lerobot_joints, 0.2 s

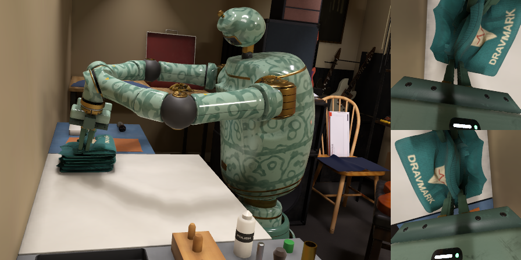R joints 105 15 -92 70 -114 89 -63, 634 -34 85, 13 20 -97, 99 2 14, 11. L joints 97 20 -78 72 111 -101 -8, 643 82 87, 15 -18 -97, -99 -2 -15, 9. Torso joints 212. Base. Camera 596 1248 443, -24 -94 -24, -97 22 9
{"right_j1.pos": 105.2, "right_j2.pos": 15.0, "right_j3.pos": -92.3, "right_j4.pos": 69.8, "right_j5.pos": -113.9, "right_j6.pos": 88.6, "right_j7.pos": -63.1, "right_grip.pos": 10, "left_j1.pos": 97.0, "left_j2.pos": 20.2, "left_j3.pos": -77.8, "left_j4.pos": 72.3, "left_j5.pos": 111.5, "left_j6.pos": -100.8, "left_j7.pos": -7.8, "left_grip.pos": 8, "t1.pos": 212.1, "forward.pos": 0.0, "left.pos": 0.0, "turn_left.pos": 0.0}

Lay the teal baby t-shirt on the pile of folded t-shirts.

{"right_j1.pos": 105.2, "right_j2.pos": 13.0, "right_j3.pos": -92.8, "right_j4.pos": 65.2, "right_j5.pos": -111.9, "right_j6.pos": 91.0, "right_j7.pos": -66.8, "right_grip.pos": 7, "left_j1.pos": 97.2, "left_j2.pos": 18.6, "left_j3.pos": -77.8, "left_j4.pos": 68.2, "left_j5.pos": 114.7, "left_j6.pos": -102.9, "left_j7.pos": -9.1, "left_grip.pos": 6, "t1.pos": 211.6, "forward.pos": 0.0, "left.pos": -0.2, "turn_left.pos": 0.0}
